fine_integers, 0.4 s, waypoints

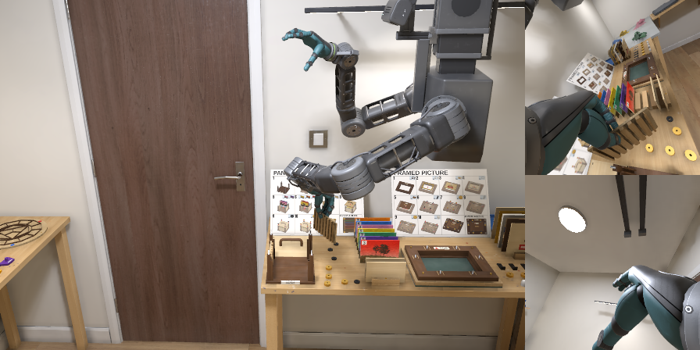R 503 92 834, 53 77 -34, 48 6 88, 96, tips 15 -12 123, 21 106 124, 4 106 125, -13 107 122. L 412 69 241, 1 -4 -100, 78 63 -2, 8, tips 15 -36 125, 21 -59 126, 4 -58 126, -13 -58 122. Base. Camera 241 1653 992, 23 -91 -35, -97 -24 -3
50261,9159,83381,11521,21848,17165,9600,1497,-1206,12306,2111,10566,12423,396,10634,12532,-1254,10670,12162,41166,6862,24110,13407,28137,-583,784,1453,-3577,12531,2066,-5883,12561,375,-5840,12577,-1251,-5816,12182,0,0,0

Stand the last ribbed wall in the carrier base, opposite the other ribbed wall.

50254,9151,83362,11517,21854,17166,9600,1492,-1200,12307,2112,10562,12425,393,10631,12533,-1256,10666,12164,44827,7871,24130,19296,24513,-725,0,1416,-4089,12403,2132,-5639,12497,387,-5664,12510,-1246,-5762,12164,-11,-3,0
